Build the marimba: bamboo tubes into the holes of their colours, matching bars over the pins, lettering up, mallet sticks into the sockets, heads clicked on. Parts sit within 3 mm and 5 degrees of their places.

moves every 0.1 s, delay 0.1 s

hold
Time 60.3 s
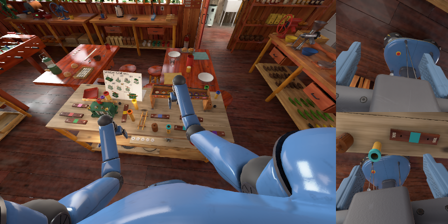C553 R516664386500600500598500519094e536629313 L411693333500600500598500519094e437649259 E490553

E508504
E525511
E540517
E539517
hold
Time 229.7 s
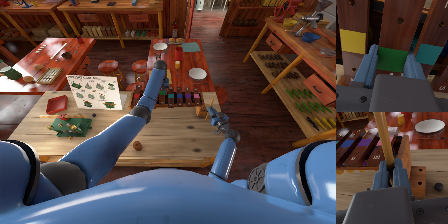C558 R570656359471520594596503529010e549651234 L489659391500600500600500501042e468613315 E500557

hold
L500498500
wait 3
L501503499
L501507500500499500500
L500509500
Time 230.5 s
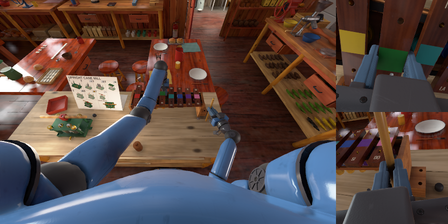C558 R570656359471520594596503529010e549651234 L489660391500600500600500501042e468613315 E500557

L500508500
L500509499
L500509499
L500508499501500500500
L500507500
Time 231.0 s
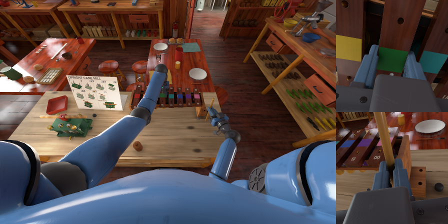C558 R570656359471520594596503529010e549651234 L489665391500600500600500502042e468614315 E500557

L500505500
L500503500500500500512
hold
hold
hold
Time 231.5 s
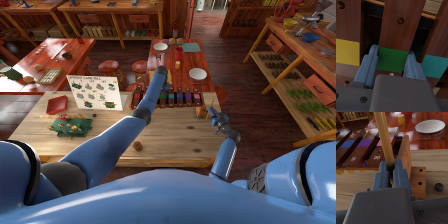C558 R570656359471520594596503529010e549651234 L489668391500600500600500502044e468614314 E500557

hold
hold
R501500501 L500498500
R504500509501500500500 L500490500
R508500519503501500500 L499481500500499500495
R513500532505501500500 L493476500500495500500
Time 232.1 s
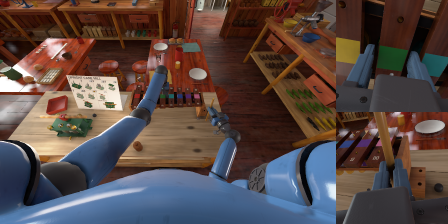C558 R571656361471520594596503529010e550651235 L489666392500600501600500502054e468614315 E500557

R515500542507501500500 L486476501501491501500
R513501548507501500500 L480483501501487502500
R510503549507501501500 L476492501501484502500
R506505549507501501500 L473496501501482502500
R504508547506501501500 L473498500501482502500
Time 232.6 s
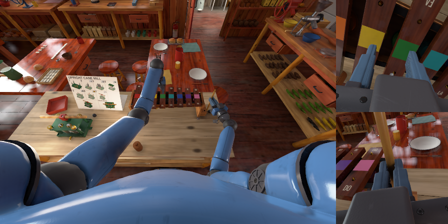C558 R577657383472508596596501528010e560651254 L481656392498600502598502521049e464615315 E500557

R502514538504501501500 L473499499502482502500
R500519526502501500500 L473500499502483502500
R499520513501501500500 L473500499502483502500
R499518504 L472501498502482502500
R500511500 L471501497502482502500
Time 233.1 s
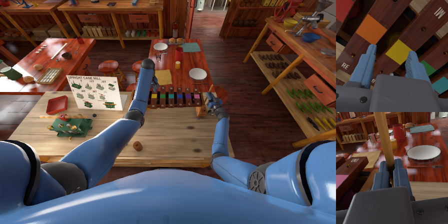C558 R578665401474500596596500526010e565648271 L466655391493600504585504552049e458619313 E500557

L471500497502483502500
L471500497502483502500
L471500497502482502500
L470501497502482502500
L470501496502483503500
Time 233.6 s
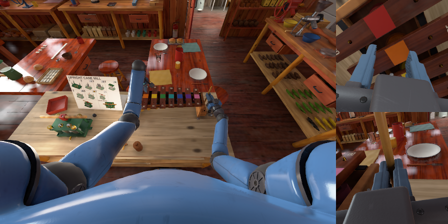C558 R578667401474500597597500526010e566647272 L450656390488599505562504578049e452622311 E500557

L470501495502483503500
L470502495502483502500
L469503495502483503500
L469504494502483503500
L470507493502482503500
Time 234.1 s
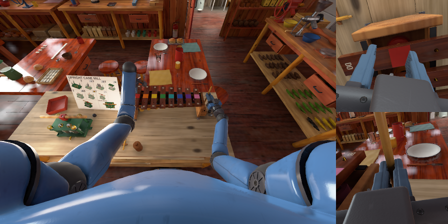C558 R578667401474500596596500526010e566647272 L433657387482598503533503594049e446624309 E500557

L470510493502482503500
L471513493501483502500
L473513493501484502500
L479510494501488502500
L485507496501492502500
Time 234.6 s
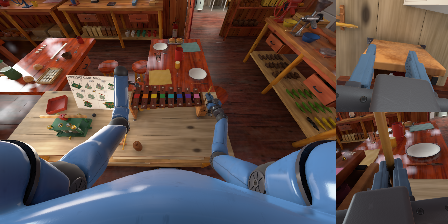C558 R578667401474500596596500526010e566647272 L417663383477597499501501600049e440626307 E500557

L492503498501495501500
hold
hold
hold
hold
R500502500
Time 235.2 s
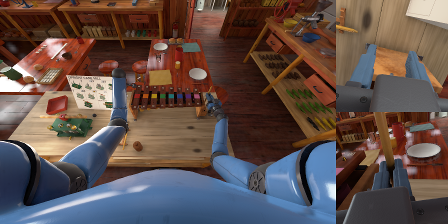C558 R578667401474500597597500526010e566647272 L413665382476597498492500600049e439627306 E500557

R500504500
R500505500
R500506500
R500507500
R500507500
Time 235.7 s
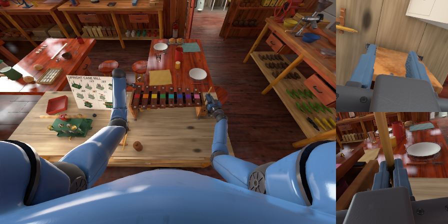C558 R578670401474500597597500526010e566647273 L413665382476597498492500600049e439627306 E500557

hold
hold
hold
R500506499
R500513499
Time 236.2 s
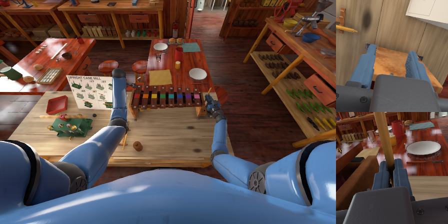C558 R578672402474500597597500526010e566647274 L413665382476597498492500600049e439627306 E500557

R500519500
R500521500
R500516500
R500510500500499500520
R500505500
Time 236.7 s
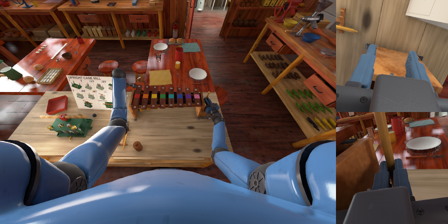C558 R578681401474500597597500526010e568645278 L413665382476597498492500600049e439626306 E500557

hold
hold
R500499499
hold
R501500498500500500509
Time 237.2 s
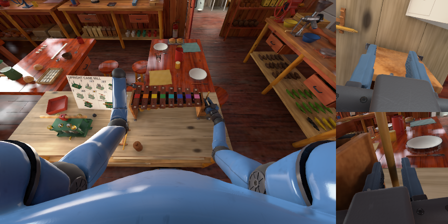C558 R578682401473500596596500527030e569645279 L413665382476597498492500600049e439627306 E500557

R502499491
R505497482499500500500
R509495472498501500500
R511495465496502500500
R509497464493502499500
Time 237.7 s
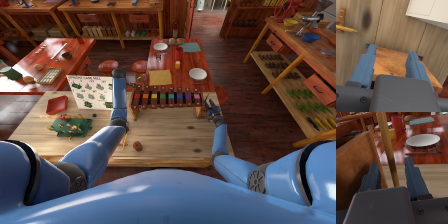C558 R580681394473502596596500527039e567648270 L413665382476597498492500600049e439626306 E500557

R506499468491502499500
R502500472490502499500
R498501474490501498500
R493501475489501498500
R489501476488502499500
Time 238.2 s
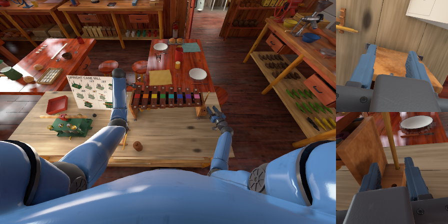C558 R583681377477519595597502523039e559652252 L413665382476597498492500600049e439626306 E500557

R485501479488502499500
R481501482489502499500
R478502484489501499500
R477502486489501499500
R476501487488501499500
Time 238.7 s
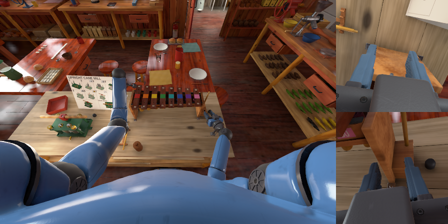C558 R574682366481540590598504519039e553652240 L413665382476597498492500600049e439627306 E500557

R474501488488501499500
R472502488488502498500
R470501487488502498500
R468501486487501499500
R466501485486501499500
